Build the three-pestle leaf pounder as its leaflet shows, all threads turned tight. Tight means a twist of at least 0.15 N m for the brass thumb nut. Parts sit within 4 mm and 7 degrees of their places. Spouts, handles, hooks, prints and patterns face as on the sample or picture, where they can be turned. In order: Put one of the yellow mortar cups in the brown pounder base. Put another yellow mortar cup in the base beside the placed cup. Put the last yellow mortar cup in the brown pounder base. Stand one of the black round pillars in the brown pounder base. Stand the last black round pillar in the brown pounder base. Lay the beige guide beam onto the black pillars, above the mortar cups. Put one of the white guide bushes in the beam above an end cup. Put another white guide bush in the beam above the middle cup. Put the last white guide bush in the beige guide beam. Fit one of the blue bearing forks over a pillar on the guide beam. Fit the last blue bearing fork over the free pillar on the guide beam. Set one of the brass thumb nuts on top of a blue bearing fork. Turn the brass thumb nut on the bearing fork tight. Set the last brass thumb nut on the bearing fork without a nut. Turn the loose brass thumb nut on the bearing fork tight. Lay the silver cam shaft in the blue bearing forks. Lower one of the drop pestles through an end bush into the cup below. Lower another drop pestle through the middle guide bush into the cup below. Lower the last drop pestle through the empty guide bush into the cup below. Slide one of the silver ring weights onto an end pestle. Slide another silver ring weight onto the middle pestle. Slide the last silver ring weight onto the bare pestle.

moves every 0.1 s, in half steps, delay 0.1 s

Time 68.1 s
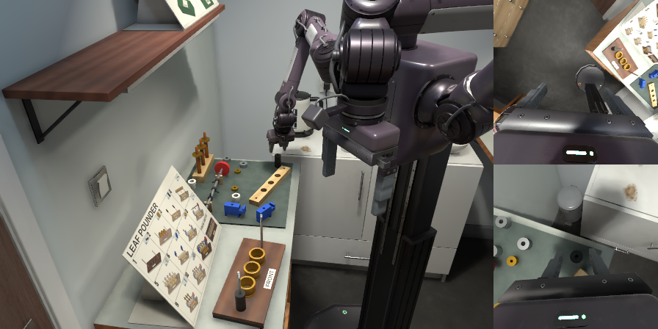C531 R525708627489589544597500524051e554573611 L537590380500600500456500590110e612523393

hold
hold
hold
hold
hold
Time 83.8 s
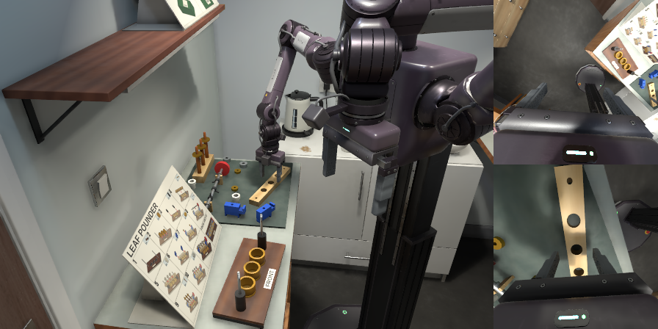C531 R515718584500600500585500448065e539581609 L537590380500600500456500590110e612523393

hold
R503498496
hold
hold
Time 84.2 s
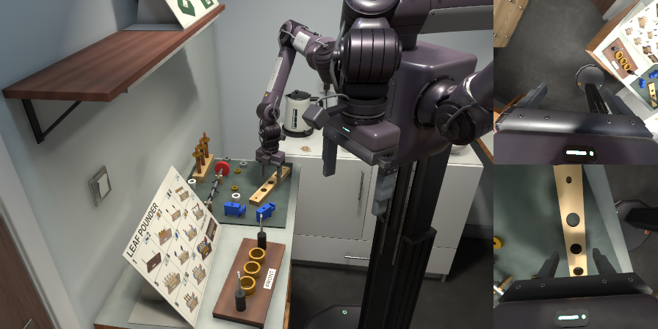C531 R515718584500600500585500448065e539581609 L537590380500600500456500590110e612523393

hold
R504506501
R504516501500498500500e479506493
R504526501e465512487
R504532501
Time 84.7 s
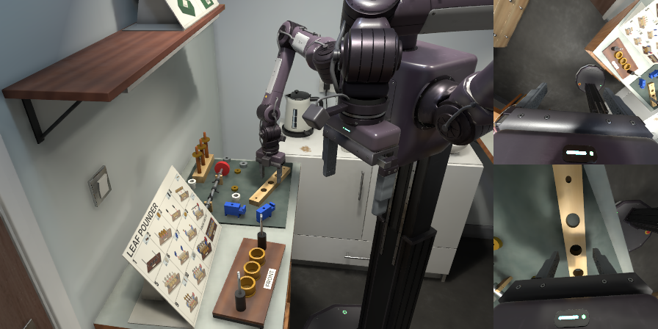C531 R515720584500600500585500448065e537582608 L537590380500600500456500590110e612523393

R502528500
R502520498
R502512498
R504508501
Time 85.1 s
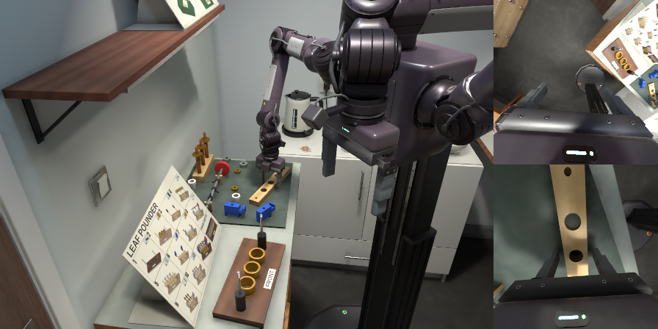C531 R515726584500600500586500448065e530585606 L537590380500600500456500590110e612523393

hold
hold
R502498498498500500500
hold
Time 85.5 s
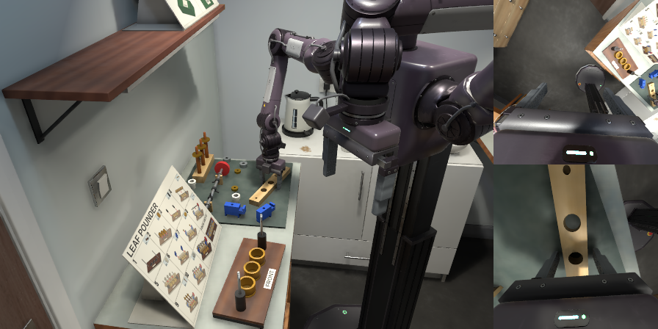C531 R515727584500600500586500448065e529586605 L537590380500600500456500590110e612523393

hold
R502500500500500500470
hold
R502498498
hold
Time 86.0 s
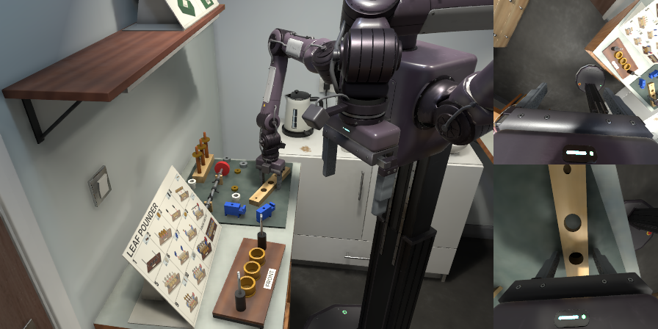C531 R515727584500600499586499448065e529586605 L537590380500600500456500590110e612523393

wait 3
R502498498500500500492
hold
hold
R502488498
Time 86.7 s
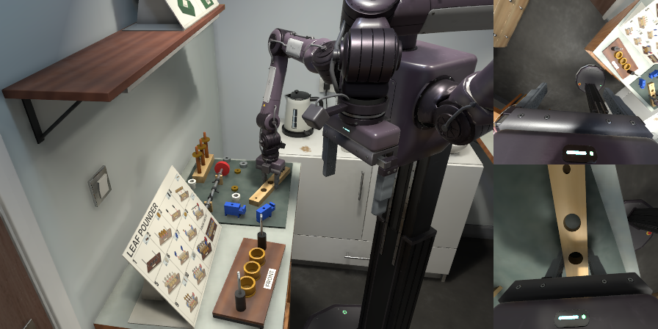C531 R515727584500600499586499448042e529586605 L537590380500600500456500590110e612523393

R501474496
R496454483
R490438466502498502500
R481432445
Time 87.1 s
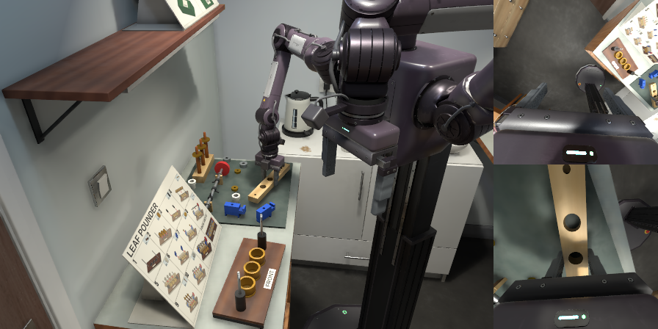C531 R514720581500600499586500448042e533583607 L537590380500600499456501590110e612523393

R474430428500496500500
R471438417500494498500
R470448409500494500500
R471456405500494500500
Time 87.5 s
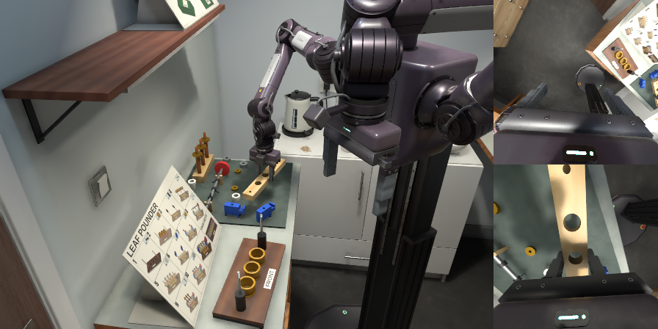C531 R508706565500600500587500452042e536580608 L537590379500600500456500590110e612523393

R473458403500494500500
R475460402498492500500
R477460400498492500500
R481460401500494500500
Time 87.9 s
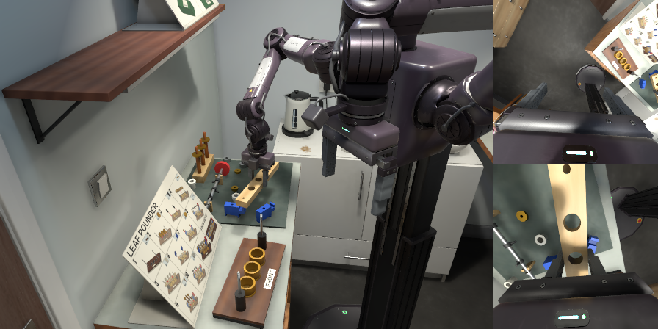C531 R501697544500600499590500456042e526586604 L537590380500600500456500590110e612523393

R482460399500494500500
R484462399500492500500
R485464399500492500500
R488464397500494502500
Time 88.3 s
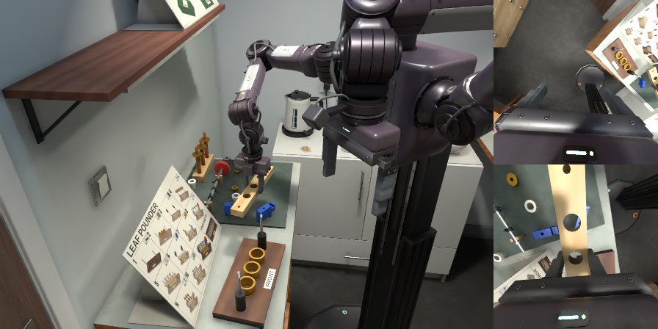C531 R497689522500600500592500461042e510593592 L537590379500600500456500590110e612523393

R490466396500494500500e428500407
R494468396500494500500e429472396
R494470396498492500500e440458391
R496480395498492500500e451454386
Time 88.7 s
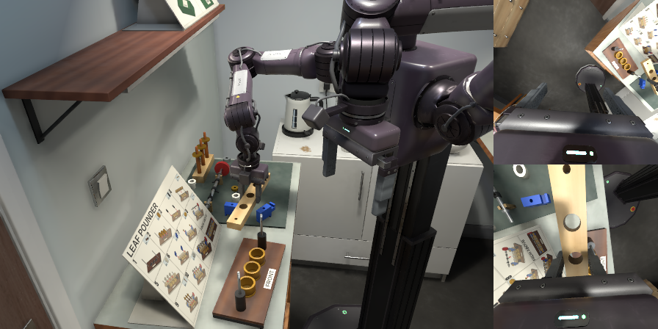C531 R494682499500600500594500465042e494593572 L537590379500600499456500590110e612523393

R498488395500494500500e460454378
R500490397500494502500e473472385
R503492404498494502500e485494401
R505494420498494500500e495502421
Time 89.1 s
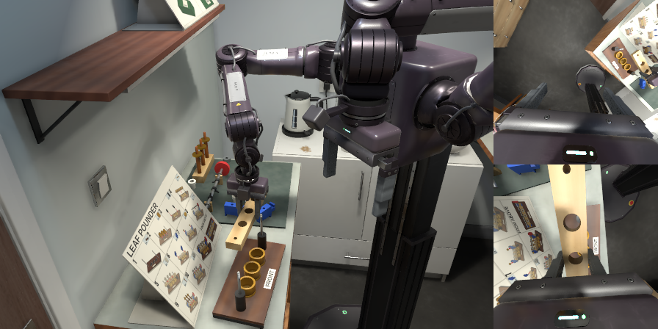C531 R493680475500600500595500470042e486584546 L537590379500600500456500590110e613523393

R504496438
R504500456
R504504470
R502506484500498500500
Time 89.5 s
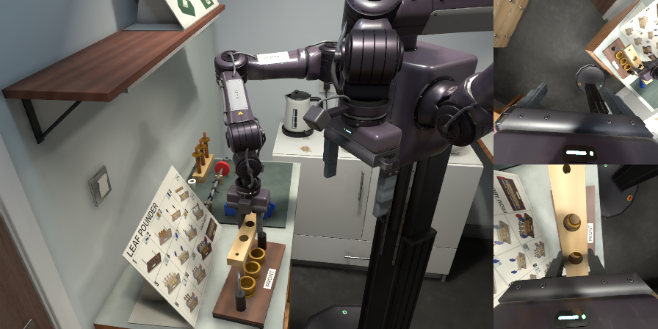C531 R494680462500600500596500472042e485585532 L537590379500600500456500590110e613523393

R501506492
hold
hold
hold
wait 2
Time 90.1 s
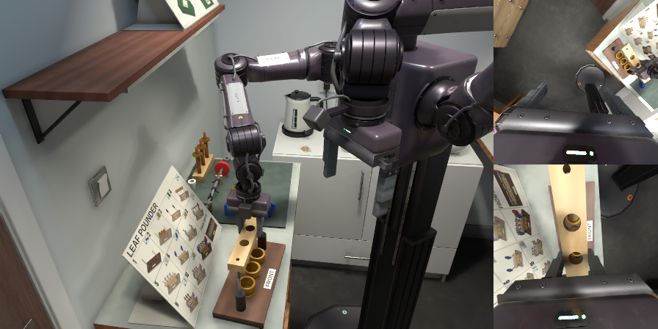C531 R494681460500600500596500473042e485586529 L537590379500600500456500590110e613523393

R501498506
hold
hold
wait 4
R502508502500500502500
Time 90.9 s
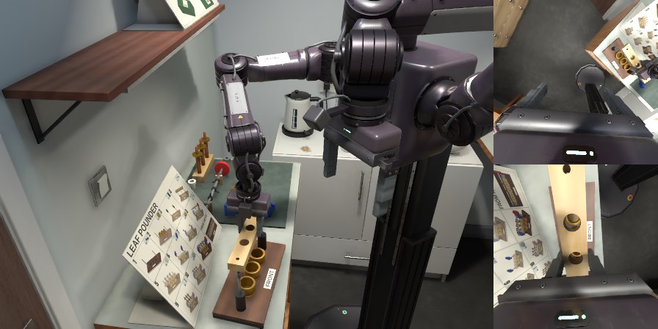C531 R494681461500600500596500473042e485586529 L537590379500600500456500590110e613523393

R502518502499500504500
R502522502
R502522502500500502500
R502518502
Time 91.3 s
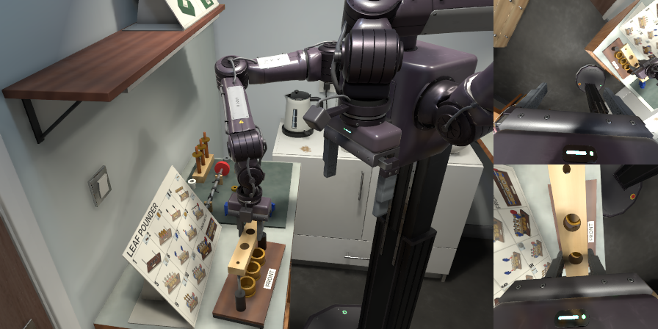C531 R494686460499600500596501473042e486588528 L537590379500600500456500590110e613523393

R502514502
R502514502
R504516503
R504518503
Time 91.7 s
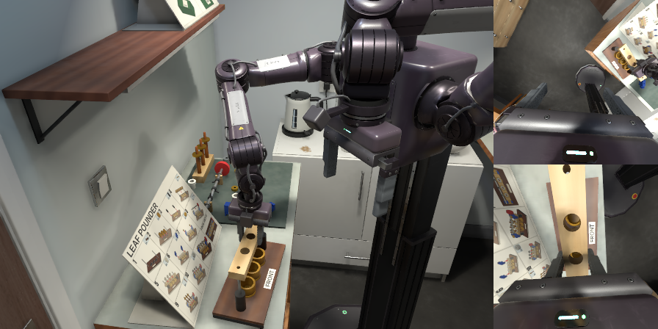C531 R494690460498600500596502473042e486590527 L537590379500600500456500590110e613523393

R501518504
R502514502
R502510502
R504506503
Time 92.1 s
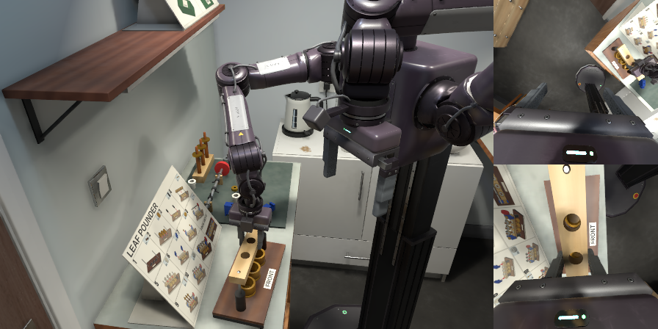C531 R494694460498600500596502473042e486592527 L537590379500600500456500590110e613523393

hold
hold
hold
R502508502
R502520502498500498500e501506492
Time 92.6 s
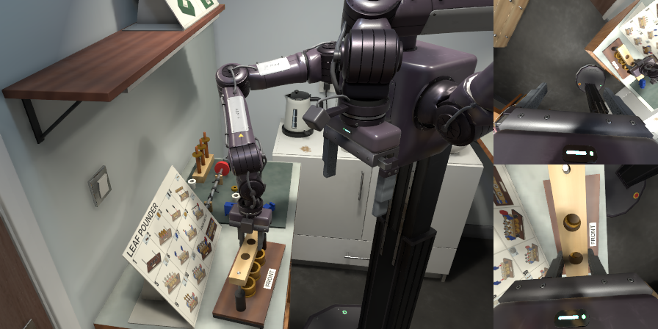C531 R494694461498600500596502473042e486593527 L537590379500600500456500590110e613523393

R502538502
R502546502498500498500
R502542502
R499532504
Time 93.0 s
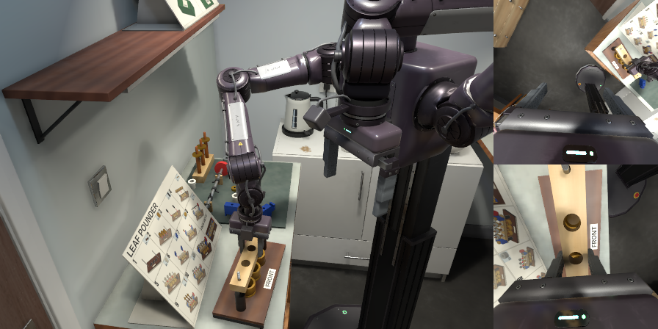C531 R494702460500600499596500473042e487597525 L537590379500600500456500590110e613523394

R499522504500500500500
R501514504
hold
hold
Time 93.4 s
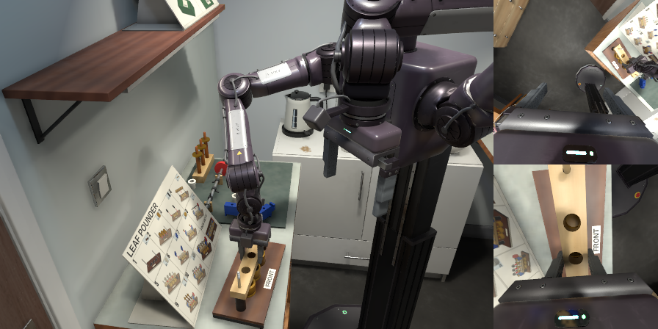C531 R494708461500600499596500473042e487600525 L537590379500600500456500590110e613523394

hold
R500500502500500500513
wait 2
R502500502
hold
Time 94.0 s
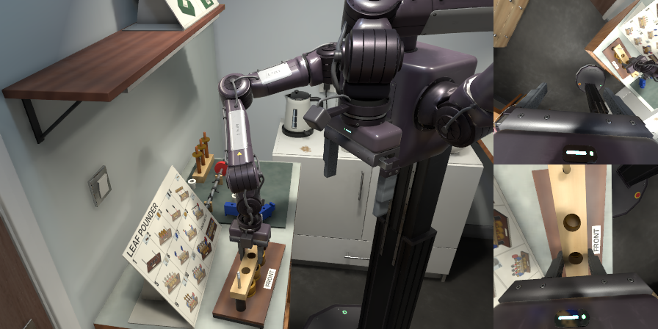C531 R494708461500600499596500473042e488600524 L537590379500600500456500590110e613523394

hold
hold
hold
R502488502
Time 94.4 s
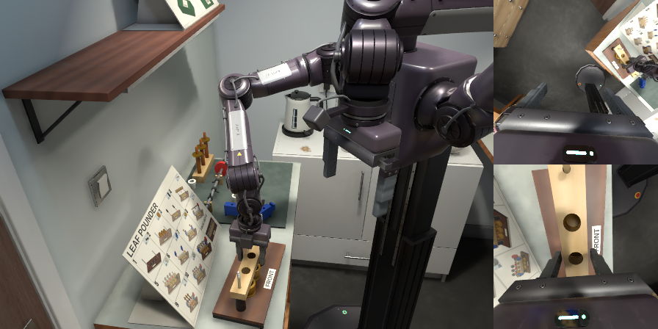C531 R494708461500600500596500473055e488600524 L537590379500600500456500590110e613523394

R501474504
R496454512
R491444523
R479456554e491466553
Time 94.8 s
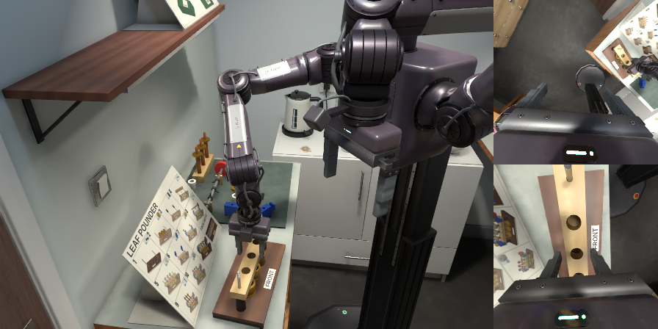C531 R493701462500600499596500473055e487597526 L537590379500600500456500590110e613523394

R468476586e493470580
R464488602e499478595
R466492604e506484590
R470496605e512486586
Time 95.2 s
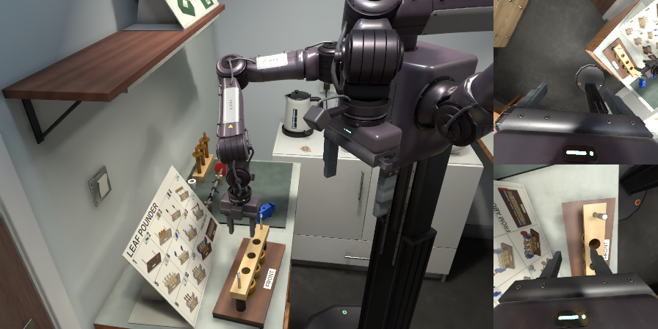C531 R486696480500600499596500473055e485591543 L537590379500600500456500590110e613523393

R476504604e519490585
R478512604e525494584
R482516604e529494581
R486518603
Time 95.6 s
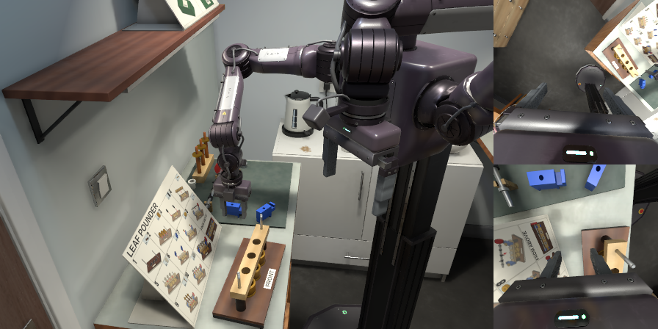C531 R480698503500600499596500473055e490588563 L537590379500600500456500590110e613523393

R488520603
R492522604
R496524602
R500524603
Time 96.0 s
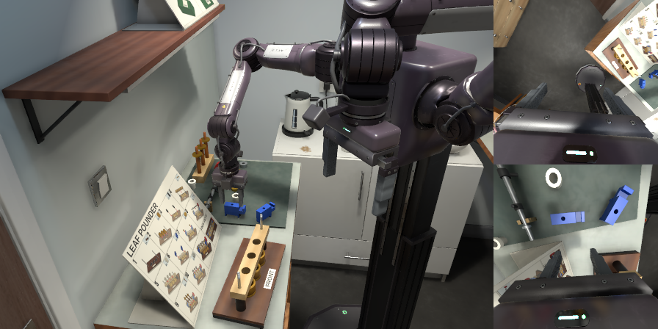C531 R478703526500600499596499473055e499588580 L537590379500600500456500590110e613523393

R502524601
R505524598
R508524588e547508541
R508522572
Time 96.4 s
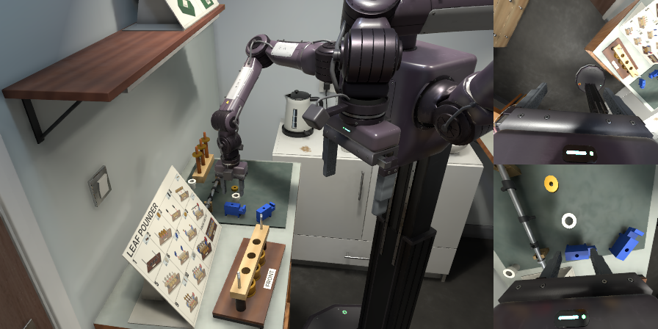C531 R478708548500600499596499473055e510589592 L537590380500600500456500590110e612523393

R510520558
R505518537
R505518523
R505514511
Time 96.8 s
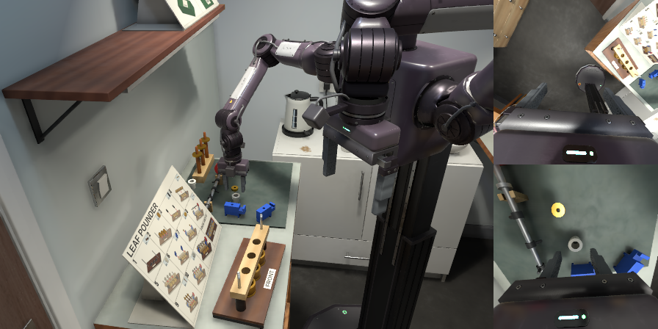C531 R479713559500600499596499473055e516590597 L537590380500600500456500590110e612523393

R504510503
R502504500
hold
hold
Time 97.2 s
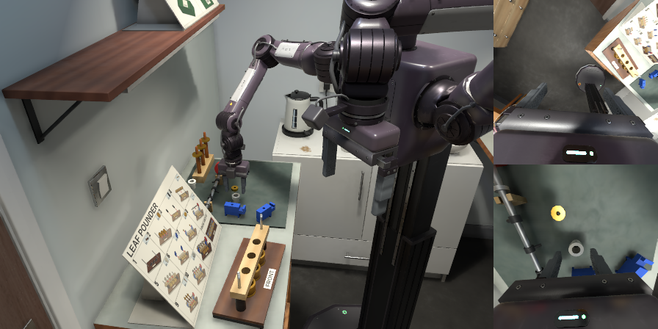C531 R479715560500600499596499473055e515591597 L537590379500600500456500590110e612523393

hold
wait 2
R503498496
R505498495
R505498497
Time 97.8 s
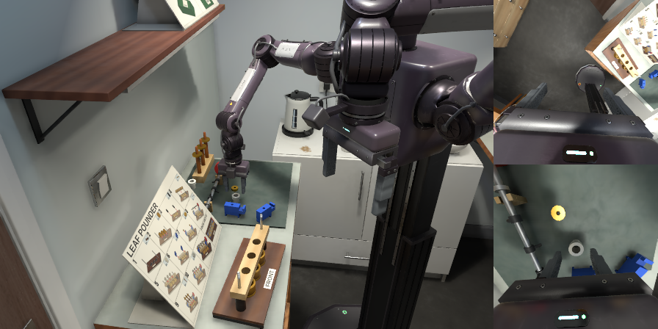C531 R479715560500600499596500473055e515591597 L537590380500600500456500590110e612523393

hold
hold
R502508498
R502518498502500502500
R504524499
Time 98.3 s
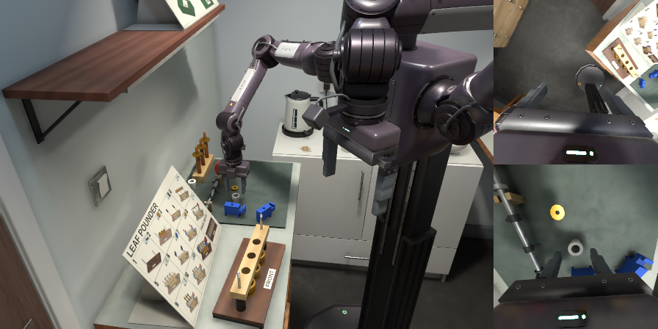C531 R479716559500600499596500473055e515591596 L537590380500600500456500590110e612523393

R502526498
R502520498
R502512498
hold
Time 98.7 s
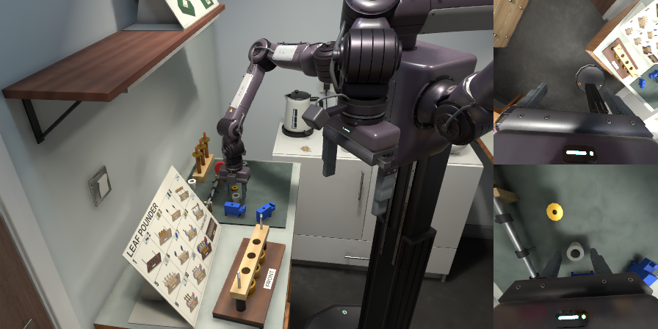C531 R479722559500600500596501473055e512593594 L537590380500600500456500590110e612523393

R504500501
R502498500
hold
R502498498500500500463
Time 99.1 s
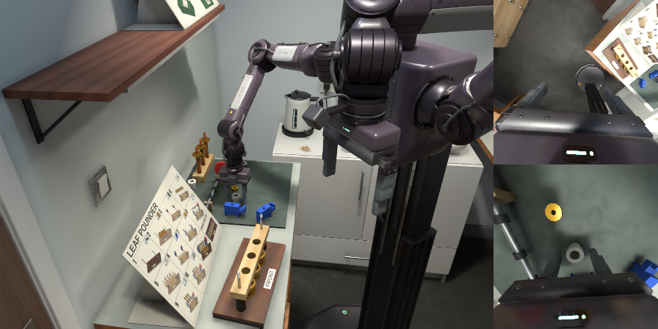C531 R480723559499600500596501473055e512593593 L537590380500600500456500590110e612523393

hold
hold
R502498500
hold
hold
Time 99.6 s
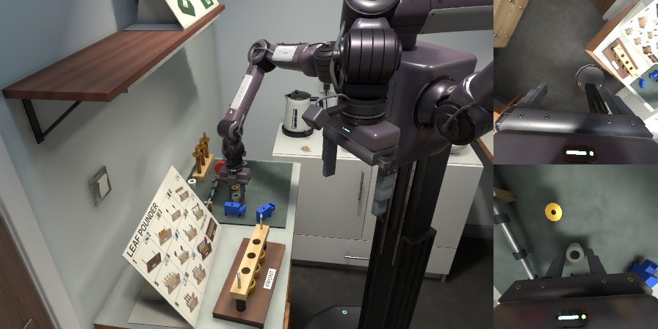C531 R480723559500600500596500473036e511594593 L537590380500600500456500590110e612523393

hold
hold
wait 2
R502488498
R503474496
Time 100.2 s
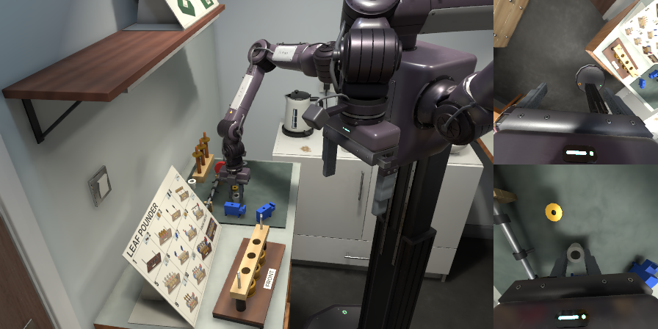C531 R480722559500600500596500473031e511593593 L537590380500600500456500590110e612523393

R504454484
R506440469500498500500
R507430446500492500500
R508428428500488500500
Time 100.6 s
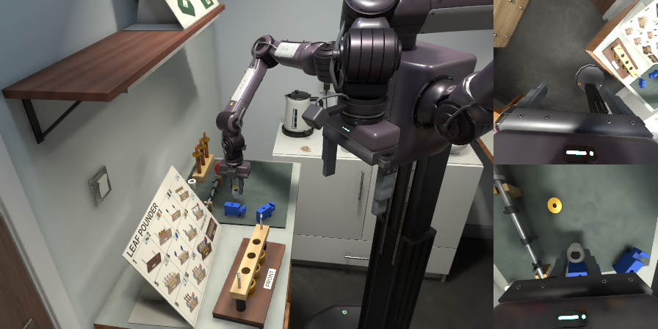C531 R480712554499600500597501474031e515591596 L537590380500600499456500590110e612523393

R510442415500484500500
R511460403500480500500
R512470397500478498500
R512474395500478498500e436500435
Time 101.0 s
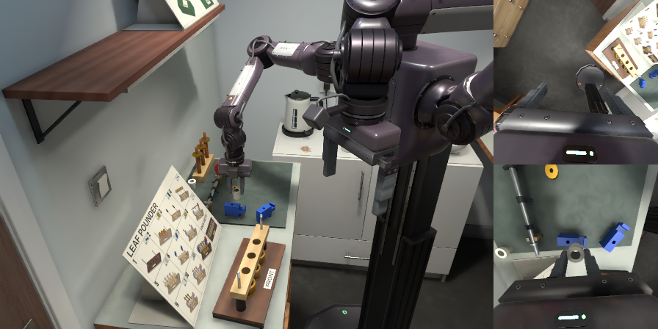C531 R482700535499600500599501487031e510590593 L537590379500600500456500590110e612523393

R512476395500478500500
R512476397500478502500
R514478397500478500500
R514478395500478500500
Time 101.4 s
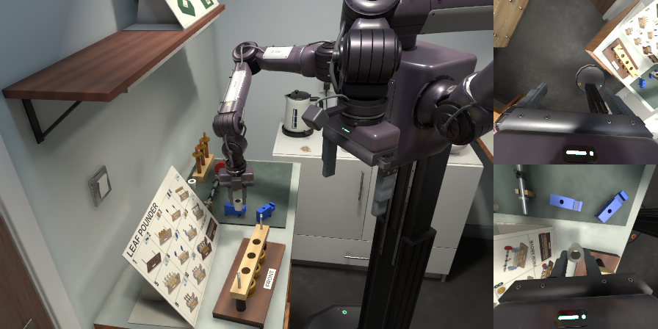C531 R484695512499600500600501504031e498591578 L537590379500600500456500590110e612523393

R512480395500478500500
R512482395500478500500e463500402
R512482397500478500500e470494397
R512482397498478500500
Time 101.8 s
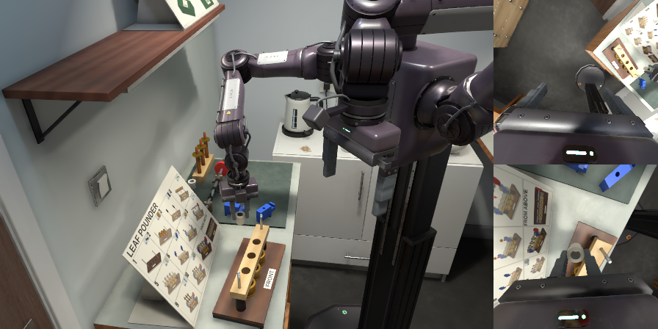C531 R486691488500600500598500521031e488592558 L537590379500600500456500590110e612523393

R512484397498476500500
R512488397500478500500
R512488401500480500500
R510490409498480502500
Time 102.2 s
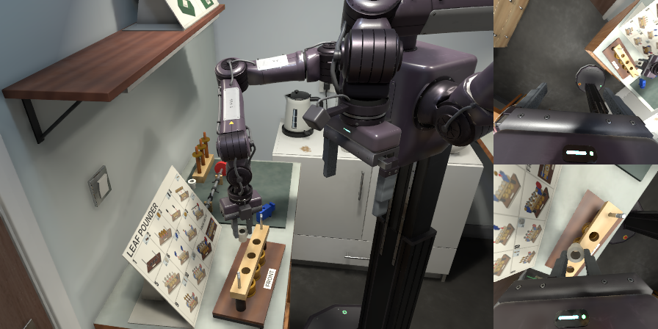C531 R489688465500600500593500538031e485592536 L537590379500600500456500590110e613523393

R508492424498484502500
R506494440500490500500e513496433
R506500458500494500500e513498451
R504504474e509502465
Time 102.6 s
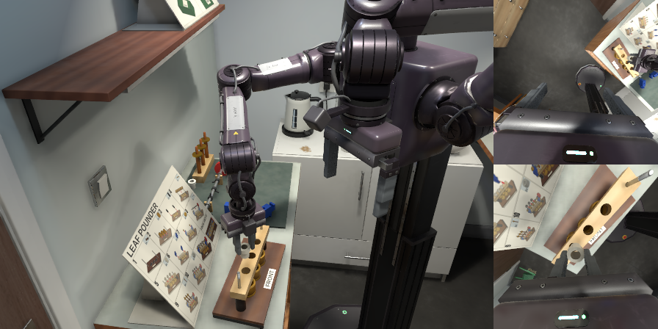C531 R490687449500600500588500547031e487591519 L537590379500600500456500590110e613523393

R502506486498498500500
R501506494
hold
hold
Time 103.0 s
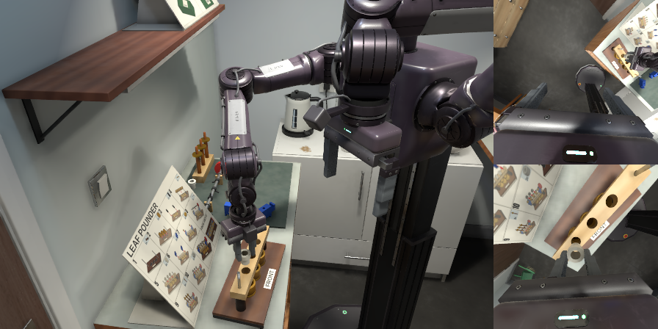C531 R490689445500600500588500548031e489592514 L537590379500600500456500590110e613523394

hold
hold
R502498502
R501498504
R501500506
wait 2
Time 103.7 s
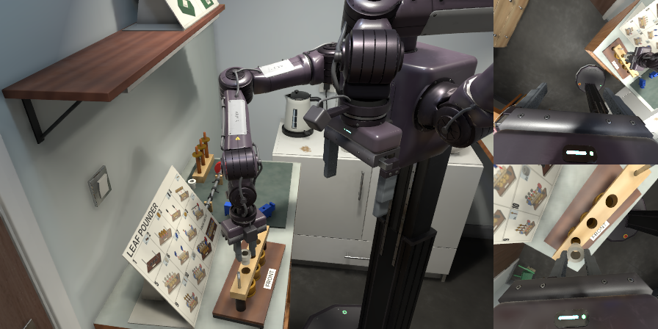C531 R490689445500600499588500548031e489592515 L537590379500600500456500590110e613523394

hold
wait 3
R501506504
R501518504
R502528502500500502500
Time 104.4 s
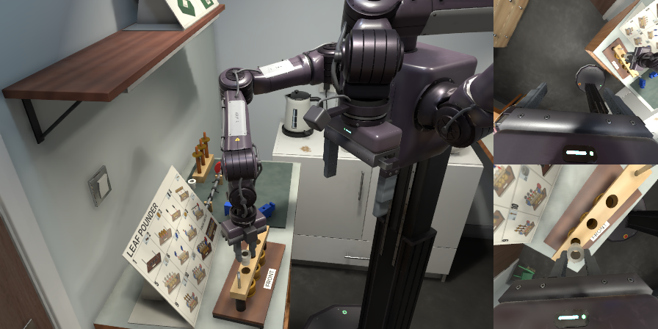C531 R490690446500600500588500548031e489592515 L537590379500600500456500590110e613523394

R502532502
R499528504
R499518504
R502514502500500500500
